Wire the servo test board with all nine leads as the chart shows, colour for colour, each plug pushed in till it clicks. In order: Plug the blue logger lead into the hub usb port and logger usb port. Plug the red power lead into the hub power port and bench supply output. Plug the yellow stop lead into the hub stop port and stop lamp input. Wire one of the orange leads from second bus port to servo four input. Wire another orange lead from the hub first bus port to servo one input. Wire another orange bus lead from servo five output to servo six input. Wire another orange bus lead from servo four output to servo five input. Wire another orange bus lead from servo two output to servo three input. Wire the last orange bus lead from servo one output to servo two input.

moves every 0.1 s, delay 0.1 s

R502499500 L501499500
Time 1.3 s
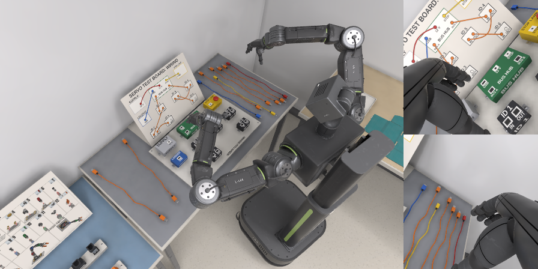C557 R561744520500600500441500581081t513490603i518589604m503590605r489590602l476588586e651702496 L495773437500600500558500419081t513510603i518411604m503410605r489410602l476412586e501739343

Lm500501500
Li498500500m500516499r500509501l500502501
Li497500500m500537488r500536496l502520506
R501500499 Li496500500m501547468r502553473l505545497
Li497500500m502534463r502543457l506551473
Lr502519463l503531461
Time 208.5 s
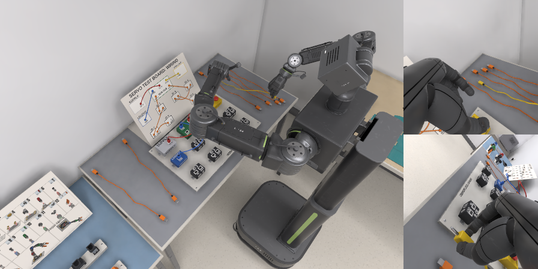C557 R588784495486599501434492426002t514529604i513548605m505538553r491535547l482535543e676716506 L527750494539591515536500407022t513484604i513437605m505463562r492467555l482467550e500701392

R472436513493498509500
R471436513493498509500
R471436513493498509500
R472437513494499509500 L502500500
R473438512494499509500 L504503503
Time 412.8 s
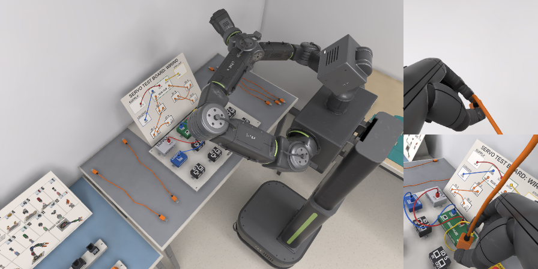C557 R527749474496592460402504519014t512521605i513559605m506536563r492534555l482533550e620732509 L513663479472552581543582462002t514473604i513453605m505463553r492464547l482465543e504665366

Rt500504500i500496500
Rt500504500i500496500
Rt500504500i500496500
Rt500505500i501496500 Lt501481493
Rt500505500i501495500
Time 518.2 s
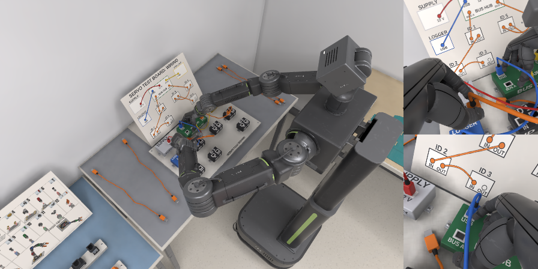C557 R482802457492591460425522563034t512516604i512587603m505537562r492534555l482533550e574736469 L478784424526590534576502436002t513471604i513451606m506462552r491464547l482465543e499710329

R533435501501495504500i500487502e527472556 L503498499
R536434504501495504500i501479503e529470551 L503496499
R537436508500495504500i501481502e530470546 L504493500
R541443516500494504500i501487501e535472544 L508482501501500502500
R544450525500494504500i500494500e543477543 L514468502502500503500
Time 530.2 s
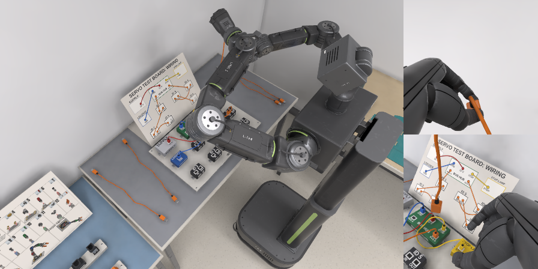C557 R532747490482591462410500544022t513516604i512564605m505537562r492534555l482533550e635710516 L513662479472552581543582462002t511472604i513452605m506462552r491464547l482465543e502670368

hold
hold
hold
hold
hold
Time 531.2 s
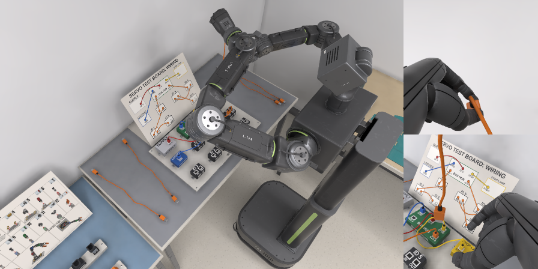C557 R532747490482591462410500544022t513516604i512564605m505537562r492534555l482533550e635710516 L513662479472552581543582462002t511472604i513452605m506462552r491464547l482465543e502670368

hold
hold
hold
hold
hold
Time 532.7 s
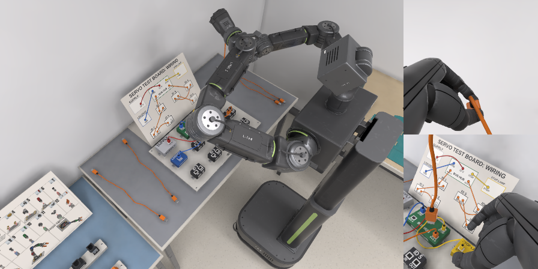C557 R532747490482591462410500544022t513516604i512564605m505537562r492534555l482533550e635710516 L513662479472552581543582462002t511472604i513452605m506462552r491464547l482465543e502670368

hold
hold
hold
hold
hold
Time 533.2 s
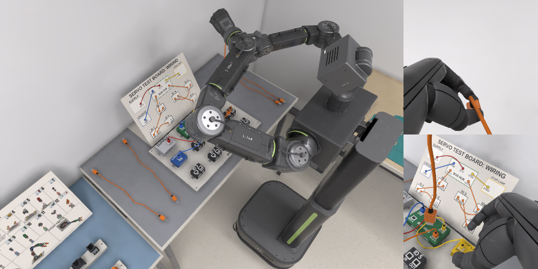C557 R532747490482591462410500544022t513516604i512564605m505537562r492534555l482533550e635710516 L513662479472552581543582462002t511472604i513452605m506462552r491464547l482465543e502670368

hold
hold
hold
R498500497500498501500i500498500
R494502496500495502500t500503499i500495499
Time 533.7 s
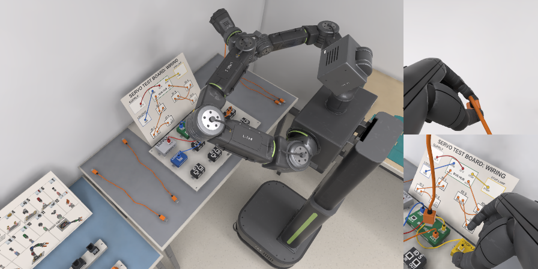C557 R532747490482591462410500544022t513516604i512563605m505537562r492534555l482533550e635710516 L513662479472552581543582462002t511472604i513452605m506462552r491464547l482465543e502670368

R487504493500490503500t501513497i502486497m500500498r500500499l500500499
R481506491500486504500t500503500i500496500m500499500r500500501l500500501
R476507488500483505500t500497501i500504501m500500501r500500501l500500501
R476507487500483506500m500500501
R479505484500485505500
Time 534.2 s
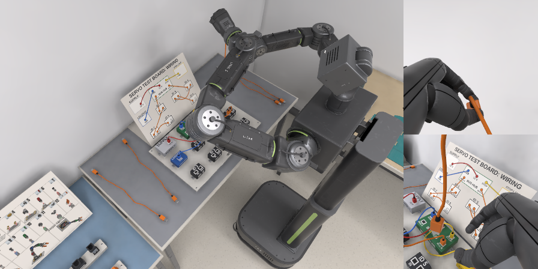C557 R526749487484590459404496529016t513519604i513559605m505536562r492534556l482533550e630713515 L513662479472552581543582462002t511472604i513452605m506462552r491464547l482465543e502670368

R484504482500489504500
R489502480
R494501480
R497499482
R499499486
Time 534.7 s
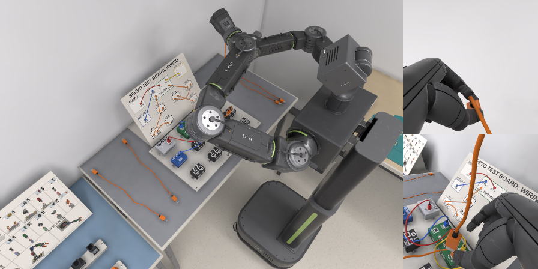C557 R520751480486589457402492517019t513517604i513561605m505536562r492534556l482533550e623715514 L513662479472552581543582462002t511472604i513452605m506462552r491464547l482465543e502670368

R499499491
hold
hold
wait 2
R503500499499499500500
R504500498
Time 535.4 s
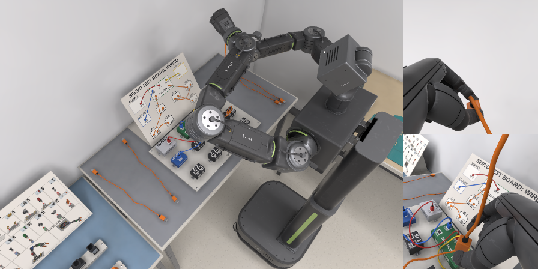C557 R520751477486589457402492517019t513517604i513561605m505536562r492534556l482533550e621715514 L513662479472552581543582462002t511472604i513452605m506462552r491464547l482465543e502670368

R504500498
hold
hold
hold
Rt500503500i500497500
Rt500506500i500495500
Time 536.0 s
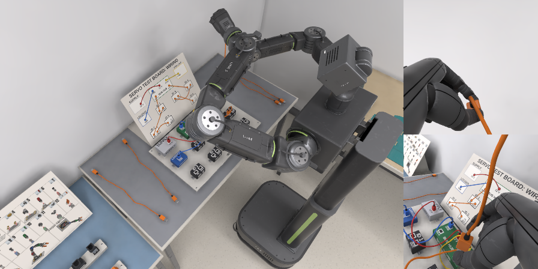C557 R520751477486589456402492516019t513517605i513561605m505536562r492534556l482533550e622716514 L513662479472552581543582462002t511472604i513452605m506462552r491464547l482465543e502670368

hold
Rt500505500i500495500
Rt500504500i500495500
Rt500504500i500495500
Rt500504500i500495500
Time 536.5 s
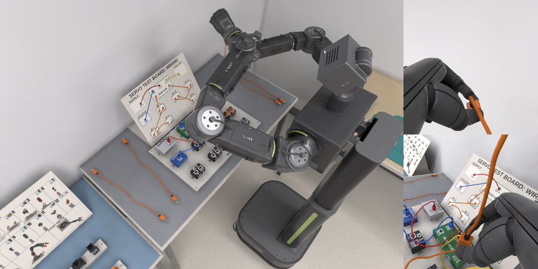C557 R520751477486589456402492516008t513525605i513554606m505536562r492534556l482533550e622716514 L513662479472552581543582462002t511472604i513452605m506462552r491464547l482465543e502670368

Rt500504500i500495500
Rt500505500i501494500
Rt500503499i500496499
Rt500508497i501492497m500500498r500500498l501500498
R501499499t501513495i502488494m500500497
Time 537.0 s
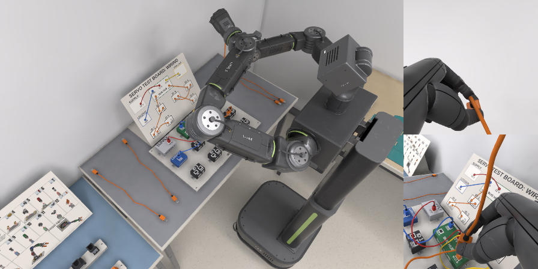C557 R520751477486589456402492516003t513527605i513549606m505536562r492534556l482533550e622716514 L513662479472552581543582462002t511472604i513452605m506462552r491464547l482465543e502670368

Rt501514495i502487495r500500497l501500498
Rm500500497l500500498
Rr500500498
Rm500500497r500500498l500500498
Rt502513496r500500498
hold
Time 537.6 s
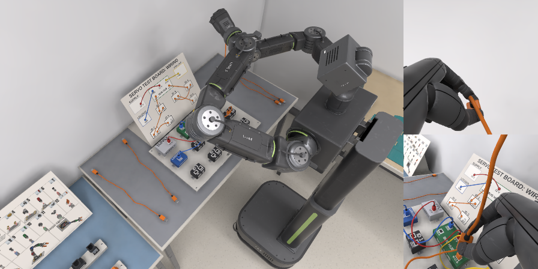C557 R520751477486589456402492516002t512529604i513549605m505537557r492534552l482533546e622716514 L513662479472552581543582462002t511472604i514452605m506462552r491464547l482465543e502670368

Rm500500498r500500498l501501498
R499500498500501500500 L499502496
R496501497500502500500 L495506491499500499500
R490503495500504500500i502486495m500500498r500501498l500500499 L488514482497500497500
R482505492500507499500e481499495 L480523471495500496500
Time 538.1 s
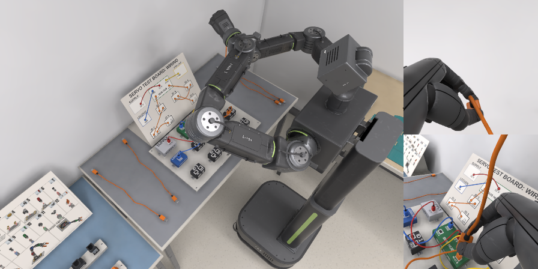C557 R520751477486589456402493517002t513529604i513549605m506537555r492534549l483534544e622716514 L512664478472552580544581462002t511472604i514452605m506462552r491464547l482465543e502670367

R475507490501509499500 L473531462493500494500
R471508488501510499500m500501499r500501499l500501499 L469537456492500493500e494521450
R469509488501511500500 L467540453491500492500
R469510488501511500500 L467540453491500492500
R470510488501512500500 L467540453491501492500
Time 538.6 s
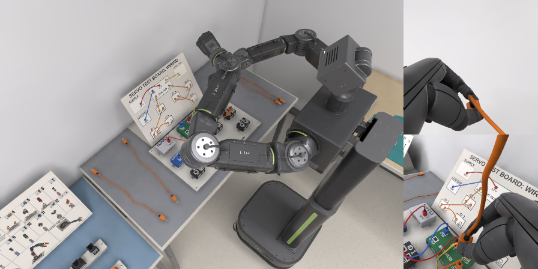C557 R509755473482589459405494529002t513528604i513549605m506538553r492535548l482535543e612716511 L501677462477562575550573455002t511472604i514452605m506462552r491464547l482465543e498678350

R469510489501512500500 L467540454491501492500
R469510489501512500500 L466541454491501492500
R469510489501512500500 L466541453491500492500e513525455
R470510489500512499500 L466541453491500492500e516522456
R470510489501512500500 L467540453491500492500
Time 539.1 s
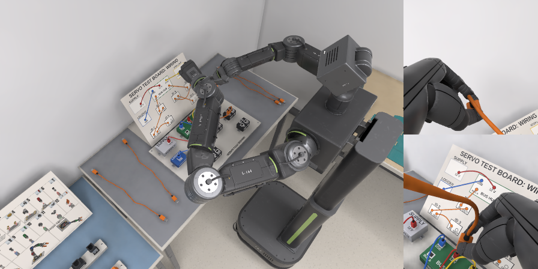C557 R496759469476590463410495544002t513528604i513549605m506538553r492535547l482535543e599719504 L487694444485573567557561446002t511472604i514452605m506462552r491464547l482465543e501690329

R473512490501511500500 L468540454491500492500
R477516491501510500500e476507478 L467540454491500493500
R484522493501508500500e481509481 L467540455491500493500
R491528495500506500500 L467540455491501493500
R496531497500505500500 L470542457491501492500
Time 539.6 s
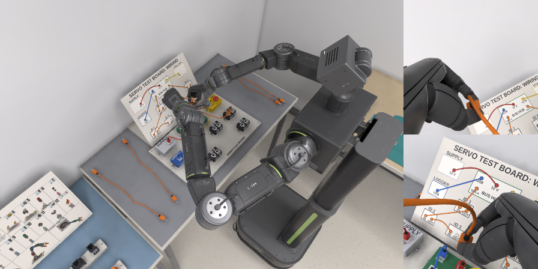C557 R485766465472590467417495556002t513528604i513549605m506538553r492535547l482535543e589722495 L473711425493582557563548439002t511472604i514452605m506462552r491464547l482465543e508699314

R499533498500504500500 L474544462492500492500
R500535497500504500500 L484549473491500492500
R500535498501504500500 L496555486491500493500
R500535498501504500500 L506560498491500493500
R500535498501504500500e495517486 L514564506491500493500
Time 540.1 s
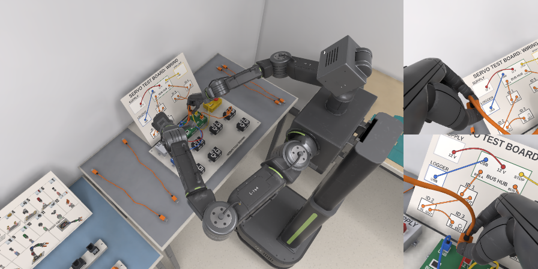C557 R484779464471590469421496561002t513528604i513549605m506538553r492535547l482535543e587730491 L465732412503588547567533434002t511472604i514452605m506462552r491464547l482465543e512704309

R500535498500504500500 L518565510491500493500
R500534498500504500500 L520566512491501493500
R499533496500504500500 L521566514492501493500e483500523
R497530494 L521566516494500494500e480501528
R494525490500503500500 L521565518495500495500
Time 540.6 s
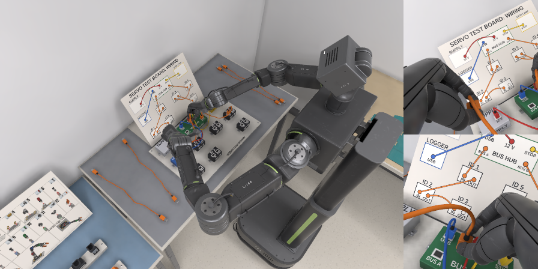C557 R483794463470591470424496565002t513528604i513549605m506538553r492535547l482535543e585737485 L471759416513592537569518430002t511472604i514452605m506462552r491464547l482465543e508705314

R490518486 L520562518496500497500
R488511484 L518554517
R489505485 L515542513498500499500
R493502489 L511527509
R497500494
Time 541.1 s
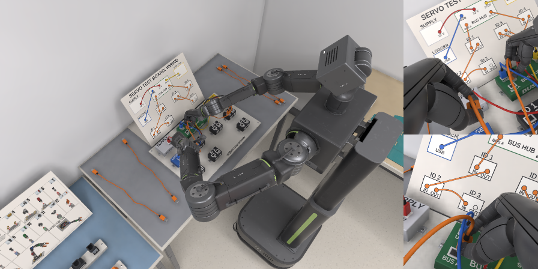C557 R478800458469591471425496566002t513528604i513549605m506538553r492535547l482535543e581741476 L478781423517593532570512430002t511472604i514452605m506462552r491464547l482465543e501709325

L503504502500500500500
L502501501
hold
hold
L501499500
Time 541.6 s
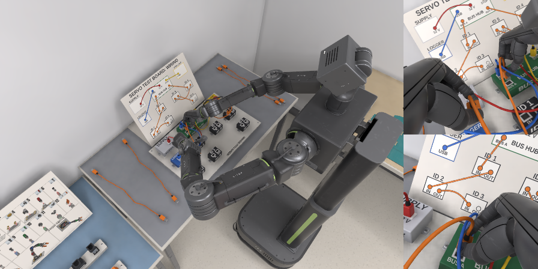C557 R478800457469591471425496566002t513528604i513549605m506538553r492535547l482535543e580741474 L479784424517593532570512430002t511472604i514452605m506462552r491464547l482465543e500711327

hold
hold
R502498501
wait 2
R502499501
hold
R502499500
Rt502516494i503484493r499501499
R502501499501501501500t502518494i504482493
R502504499501502502500t502518493
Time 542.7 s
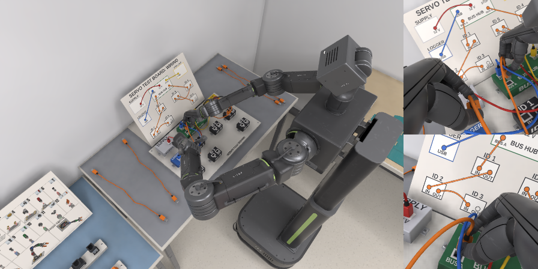C557 R478800458469591471425496566002t513528604i513549605m506538553r492536547l482535543e580741474 L479784424517593532570512430002t511472604i514452605m506462552r491464547l482465543e500711327

R502507499502503502500
R502508499502503502500t502519493
R502508499501503501500
R502508500
R502507500
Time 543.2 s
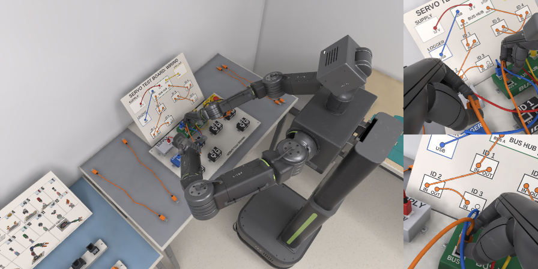C557 R478803457466590474428493569002t512529604i513549606m506538553r491536547l482535543e580743472 L479784424517593532570512430002t511472604i514452605m506462552r491464547l482465543e500711327

R502506500
R502505500
hold
R501504500
hold
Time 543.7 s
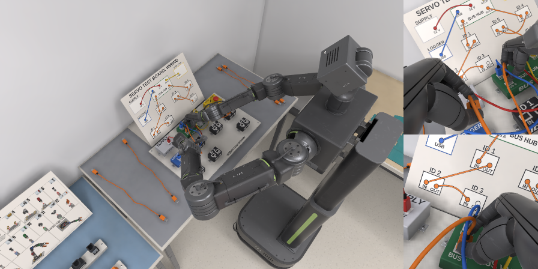C557 R478805457466590474428493569002t513529604i513549606m506538553r491536547l482535543e580744471 L479784423517593532570512430002t511472604i514452605m506462552r491464547l482465543e500711327

hold
hold
Rt502522491i504477489
R502501501t504532484i507468481
Rt504533482i507467479
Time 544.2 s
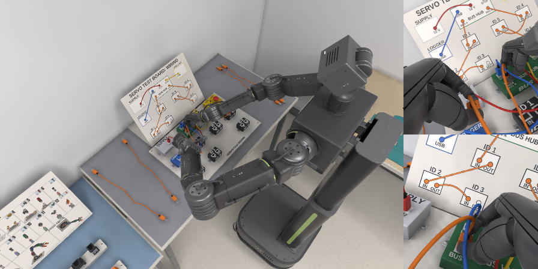C557 R478805457466590474428493569001t513529604i514549606m506538553r491536547l482535543e580744470 L479784423517593532570512430002t511472604i514452605m506462552r491464547l482465543e500711327

hold
R502502501t504533482
R502503501
R502505501
R502507501
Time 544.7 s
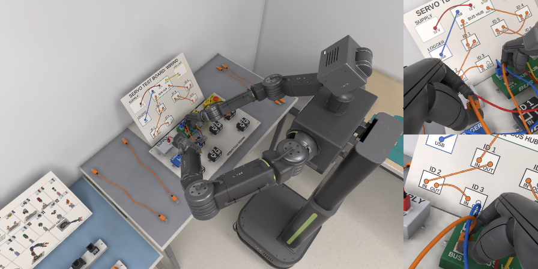C557 R478806457466590474428493569001t513530604i513548606m506538553r491536547l482535543e580744470 L479784423517593532570512430002t511472604i514452605m506462552r491464547l482465543e500711327

R502509501
R503510501
R503510501
R502509501
R502506501
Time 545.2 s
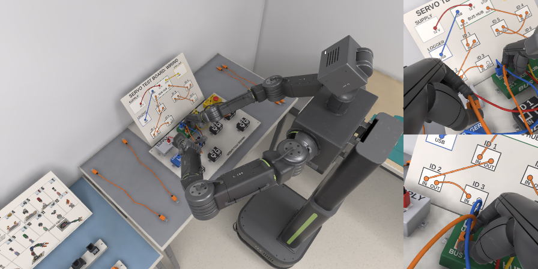C557 R478807457466590474428493569001t514530604i514549606m506538553r491536547l482535543e580745469 L479784423517593532570512430002t511472604i514452605m506462552r491464547l482465543e500711327

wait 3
R502505501t503530485i506470483r500500501
R502503501t501514494i503485493m500500503r500499503l500500501
R502502501t499495500i500504499m500499505r500498506l500499504
R502499501t498488501i498511500m500499508r500498507l501498506
R504495502t498487501i498513500m500499507e500495507
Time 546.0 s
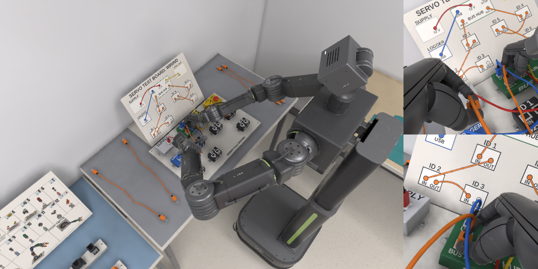C557 R478807458466590474428493569002t515529604i515550605m506537556r491535550l482535544e580745469 L479784424517593532570512430002t511472604i514452605m506462552r491464547l482465543e500711327

R506488504i498510500l500499503 L503499501
R511479508t500497500i499503500r500500501 L505499507501498499500
R515471512l500500501 L508500516501496498500
R519460515t500501500i500499500 L513502531502493497500
R524453516i500499500 L516505543503491496500
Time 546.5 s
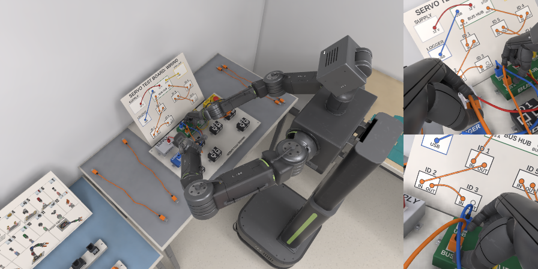C557 R480803460466590474429493570019t513517605i512562605m506536562r491534555l482533550e582743476 L480784425517593533571511431002t511472604i514452605m506462552r491464547l482465543e500712328

R531449514e524479544 L517511544504491496500
R536450510e525478541 L515517536504492496500e493522533
R533459506 L511525523
R527470502 L506529511
R517483501 L503530504
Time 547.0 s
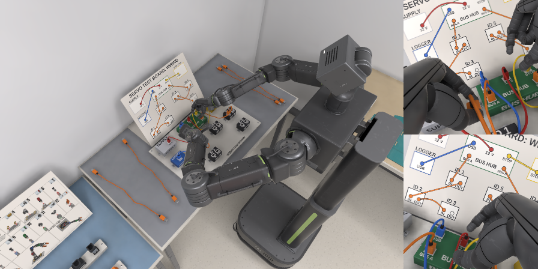C557 R491784465465590474429492570018t513518605i512561605m506536562r491534555l482533550e592735492 L485789440519591538579509439002t511472604i514452605m506462552r491464547l482465543e497720340

L501526501500499500500
L501519500
R502499500 L501511500
L502505500
hold
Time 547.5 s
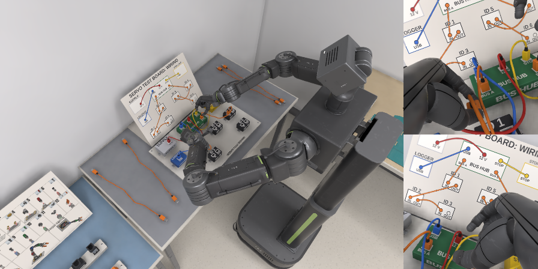C557 R495780465466590474428493569018t513518605i512561605m506536562r491534555l482533550e594734496 L485799441519590539579509440002t511472604i514452605m506462552r491464547l482465543e497727343

hold
hold
L501499500
hold
L501499501
L502499501
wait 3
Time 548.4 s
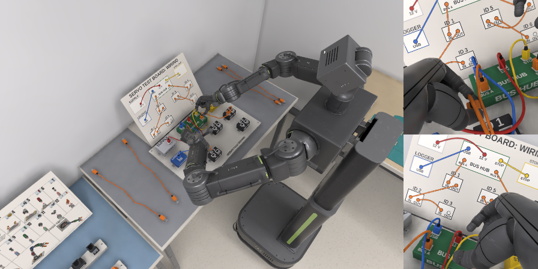C557 R495780465466590474428493569018t513518605i512561605m506536562r491534555l482533550e594734496 L485799442519590539580509440002t511472604i514452605m506462552r491464547l482465543e497727344

L501500500
L501502500500499500500
L502504499499498500500
L504506498
L506505496
L508504494
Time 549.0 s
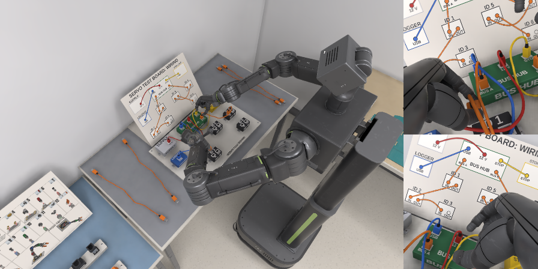C557 R495780465466590474428493569018t513518605i512561605m506536562r491534555l482533550e594734496 L486801441518591538580509441002t511472604i514452605m506462552r491464547l482465543e498728344

L509501492
L511500491
L510499492500499500500
L508500493
L506501496
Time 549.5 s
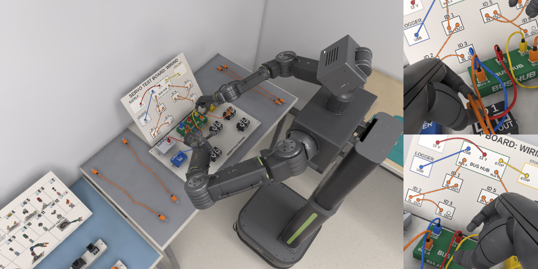C557 R495780465466590474428493569018t513518605i512561605m506536562r491534555l482533550e594734496 L489801438518591538581509442002t511472604i514452605m506462552r491464547l482465543e499729341

L504503498
L503504499
L502505500
L502505500
L501506500
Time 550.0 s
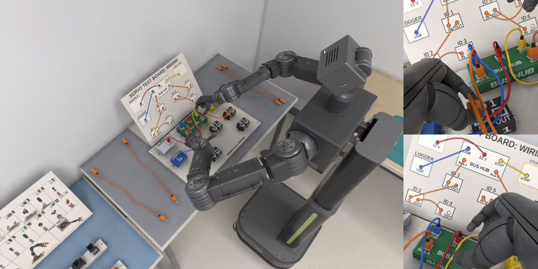C557 R495780465466590474428493569018t513518605i512561605m506536562r491534555l482533550e594734496 L490803437518591538581509442002t511472604i514452605m506462552r491464547l482465543e499730340

L501507500
hold
hold
hold
L501506500
hold
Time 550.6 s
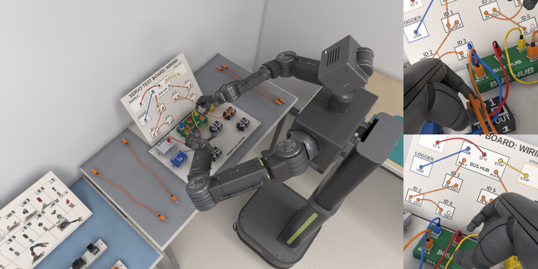C557 R496780465466590474428493569018t513518605i512561605m506536562r491534555l482533550e594734495 L490803437518590539581509442002t512472604i514453605m506462552r491464547l482465543e499731341

hold
hold
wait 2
L501504500
L501503499
L500501499
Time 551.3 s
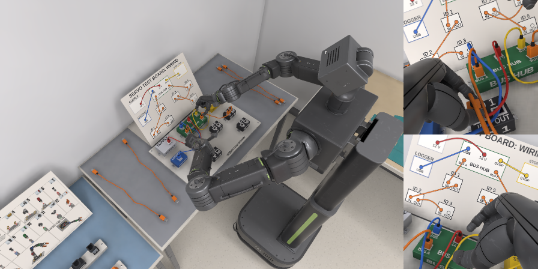C557 R496780465466590474428493569018t513518605i512561605m506536562r491534555l482533550e594734495 L490803438518590539581509442002t512472604i514453605m506462552r491464547l482465543e499731341

L500499500
L501497500
R501499500 L501497501
L501498501500501500500
L501499501500502500500
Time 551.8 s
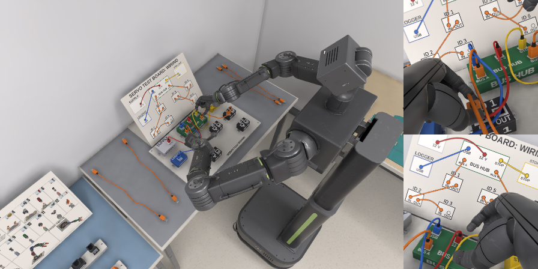C557 R495780465466590474428493569018t513518605i512561605m506536562r491534555l482533550e594734496 L490803438518591538581509442002t511472604i514453605m506462552r491464547l482465543e499730340

L501500501500504500500e497495504
L501501500500505501500
hold
hold
L501501500500498500500
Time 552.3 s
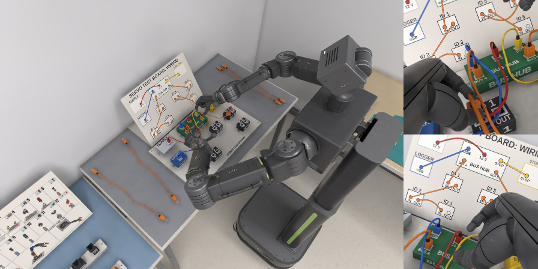C557 R495780465466590474428493569018t513518605i512561605m506536562r491534555l482533550e594734496 L490803438519591538578509438002t511472604i514453605m506462552r491464547l482465543e499729341

L501500500500495500500
L502501500500492500500
L502501500500492500500
L502501500500493500500
L501501500
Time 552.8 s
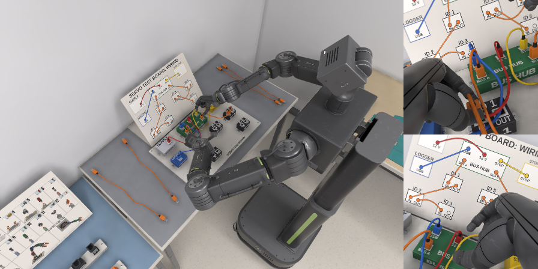C557 R495780465466590474428493569018t513518605i512561605m506536562r491534555l482533550e594734496 L490803438517591539582509444002t511472604i514453605m506462552r491464547l482465543e499730341

L501501500500500500500
L501501500500504500500
L500501500500507500500
L500501500500508500500
L501502500499507500500
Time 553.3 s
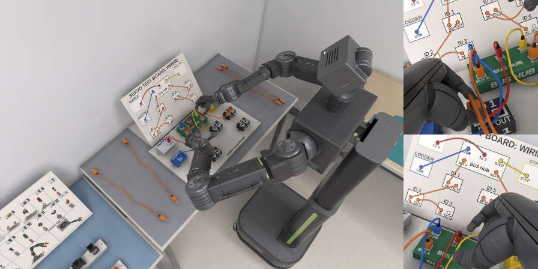C557 R495780465466590474428493569018t513518605i512561605m506536562r491534555l482533550e594734496 L490803438518590539581509442002t512472604i514453605m506462552r491464547l482465543e499730341

L501502500499505500500
L501502500499501500500
L501502500500498500500
L501503500500496500500
L502505500500496500500
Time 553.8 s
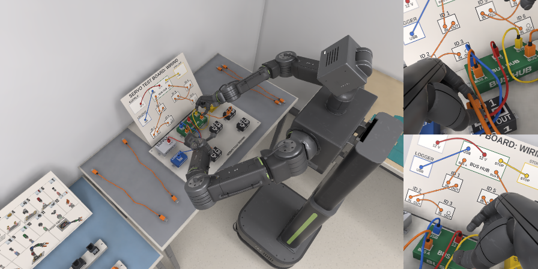C557 R495780465466590474428493569018t513518605i512561605m506536562r491534555l482533550e594734496 L490803438519591538579509439002t512472604i514453605m506462552r491464547l482465543e499729341

hold
L502506500500498500500
hold
hold
hold
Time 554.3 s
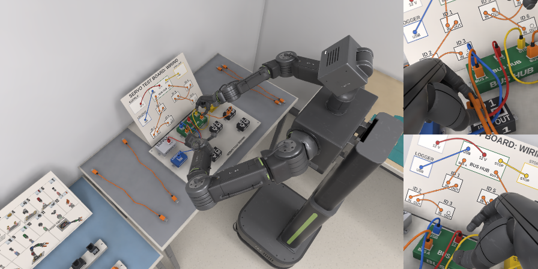C557 R496780465466590474428493569018t513518605i512561605m506536562r491534555l482533550e594734496 L490803438518590539581509442002t512472604i514453605m506462552r491464547l482465543e499730341

R504500498
R507500494
R514500489
R519499484 Lt501479492i503518492
R524499481e508503504
R524500480
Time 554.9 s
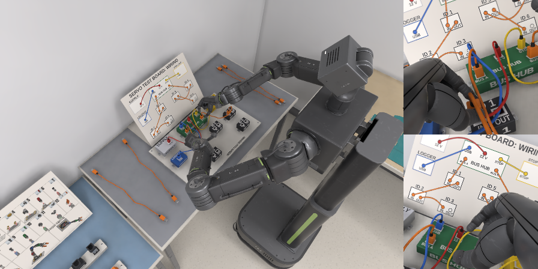C557 R499780462466590474428493569018t513518605i512561605m506536562r491534555l482533550e596735496 L490803438518590539581509442002t512472604i514453605m506462552r491464547l482465543e499730341

R521500483
R516500486
hold
R505500496
hold
